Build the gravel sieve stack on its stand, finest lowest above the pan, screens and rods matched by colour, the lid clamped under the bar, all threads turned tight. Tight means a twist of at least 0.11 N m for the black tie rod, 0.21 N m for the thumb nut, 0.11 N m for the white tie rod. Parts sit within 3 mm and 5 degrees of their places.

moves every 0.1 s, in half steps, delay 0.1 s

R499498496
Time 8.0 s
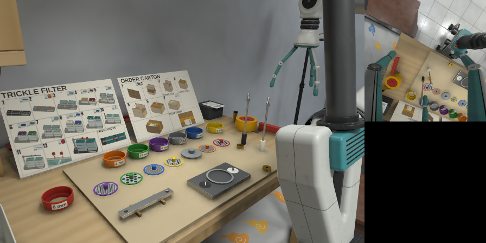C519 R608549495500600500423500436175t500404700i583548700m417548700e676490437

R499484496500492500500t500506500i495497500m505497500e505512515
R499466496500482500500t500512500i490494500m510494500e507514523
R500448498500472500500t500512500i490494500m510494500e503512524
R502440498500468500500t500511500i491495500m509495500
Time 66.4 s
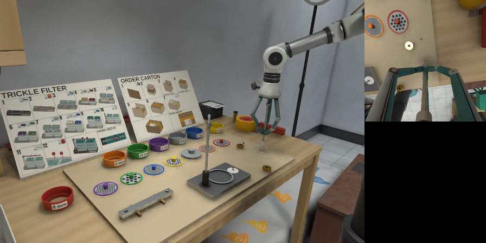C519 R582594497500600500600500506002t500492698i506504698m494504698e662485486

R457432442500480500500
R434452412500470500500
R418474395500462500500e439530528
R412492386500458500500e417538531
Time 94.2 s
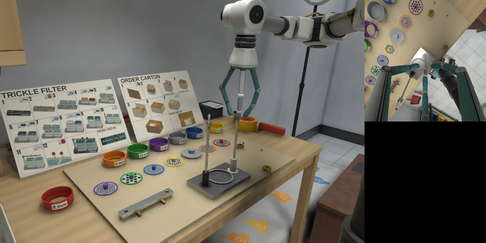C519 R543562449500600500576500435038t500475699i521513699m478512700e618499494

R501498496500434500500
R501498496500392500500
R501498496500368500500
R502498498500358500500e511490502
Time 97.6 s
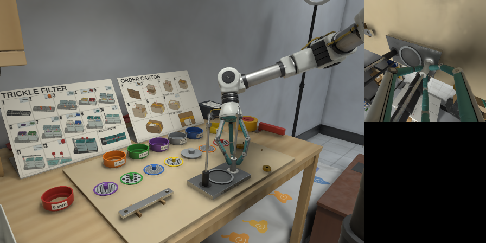C519 R543604450502585447593517531017t500486699i514509699m487508699e626516489

R507496496498552500500t500522491i473483488m527484487
R509496496500552500500t500525490i470482486m530482485
R507496494500552500500t500528488i466481483m533480482
R507496494500552500500m532479483
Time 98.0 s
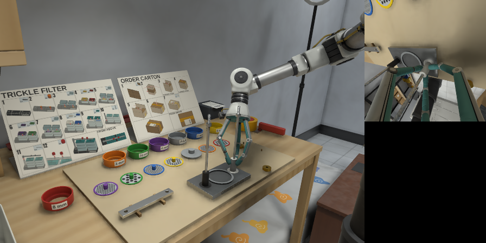C519 R543604450487585449598517503017t500486699i515507699m488508699e636512489

R507498494498552500500i465483484m531479483
R507498494498552502500m530478483
R507498494498552502500
R507498492498552502500
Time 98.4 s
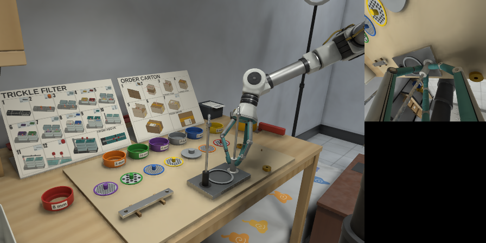C519 R543604449473585455595518475017t500486699i516507699m489509699e644508489

R507498492498552500500i463485484m529477484
R507498492498552500500
R507498492498552500500i462486484m528476484
R506498490498554502500i462487484m527475484
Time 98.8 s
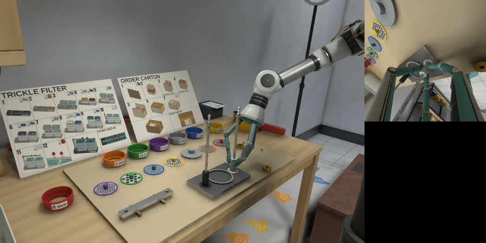C519 R543604449461585465585518450017t500486699i517505699m490509698e650504488

R506498489498554502500i462489484m527473484
R504496491498544502500i461490484m526471484
R503496493498528500500i460492483m524470484
R501496496498514500500
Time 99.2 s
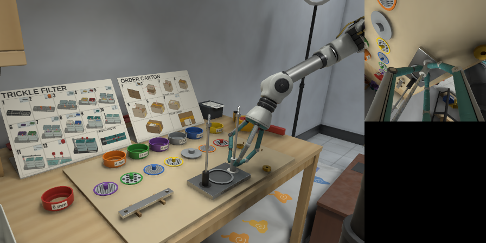C519 R544604449453585477568518429017t500486699i517503699m492511698e653501488

Rt501528488i459494483m522468484
Rt501528488i459495484m522466484
Rt501528488i459496484m521465484
Rt501522492i471491489m521478489
Rt500507497i489499497m506491497
Rt500499500i501500500m499500500
Rt500499500i501501500m498500500
